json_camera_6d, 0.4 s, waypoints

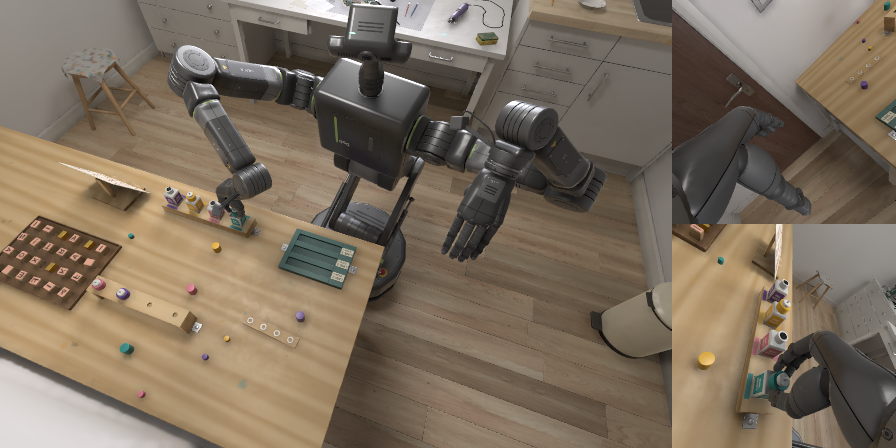R -294 -41 981, -3 54 84, -79 -53 31, 23, tips 16 26 125, 25 64 126, 6 64 125, -10 43 56, -22 42 51. L 246 9 678, -3 55 84, 50 -72 48, 96, tips 15 12 123, 21 -106 124, 4 -106 125, -13 -107 122, -28 -104 102. Base. Camera 901, 2 -55 -84
{"right": {"position": [-0.294, -0.041, 0.981], "rotation": [-0.611, 0.656, -0.443, -0.791, -0.526, 0.312], "gripper": 0.023, "thumb": [0.016, 0.026, 0.125], "index": [0.025, 0.064, 0.126], "middle": [0.006, 0.064, 0.125], "ring": [-0.010, 0.043, 0.056], "little": [-0.022, 0.042, 0.051]}, "left": {"position": [0.246, 0.009, 0.678], "rotation": [-0.866, -0.431, 0.253, 0.499, -0.718, 0.485], "gripper": 0.096, "thumb": [0.015, 0.012, 0.123], "index": [0.021, -0.106, 0.124], "middle": [0.004, -0.106, 0.125], "ring": [-0.013, -0.107, 0.122], "little": [-0.028, -0.104, 0.102]}, "base": [0.000, 0.000, 0.000]}

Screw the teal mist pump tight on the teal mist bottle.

{"right": {"position": [-0.295, -0.041, 0.980], "rotation": [0.027, 0.838, -0.545, -0.999, 0.007, -0.039], "gripper": 0.033, "thumb": [0.015, 0.023, 0.125], "index": [0.024, 0.071, 0.125], "middle": [0.006, 0.070, 0.125], "ring": [-0.010, 0.041, 0.061], "little": [-0.022, 0.040, 0.055]}, "left": {"position": [0.246, 0.009, 0.678], "rotation": [-0.866, -0.430, 0.254, 0.499, -0.718, 0.485], "gripper": 0.096, "thumb": [0.015, 0.012, 0.123], "index": [0.021, -0.106, 0.124], "middle": [0.004, -0.106, 0.125], "ring": [-0.013, -0.107, 0.122], "little": [-0.028, -0.104, 0.102]}, "base": [0.000, 0.000, 0.000]}
